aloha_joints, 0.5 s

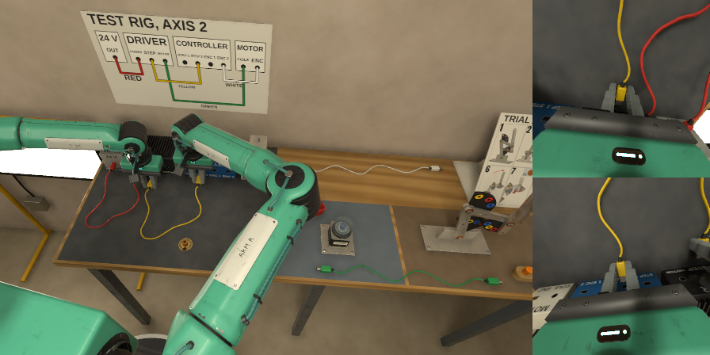R joints 96 20 -106 84 -82 77 -129, 641 -57 46, -1 0 -100, -19 98 0, 15. L joints 90 28 -101 93 -91 79 -104, 603 98 13, -1 1 -100, -18 98 1, 20. Torso joints 562. Base. Camera 72 -379 863, 61 11 -79, 24 -97 4
[1.567, 0.482, -1.766, 1.631, -1.588, 1.387, -1.811, 0.18, 1.683, 0.342, -1.853, 1.458, -1.436, 1.345, -2.245, 0.14, 0.562, 0.000, 0.000, 0.000]

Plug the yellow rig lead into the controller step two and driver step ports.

[1.566, 0.484, -1.766, 1.632, -1.588, 1.386, -1.812, 0.17, 1.683, 0.342, -1.853, 1.458, -1.436, 1.345, -2.245, 0.07, 0.562, 0.000, 0.000, 0.000]
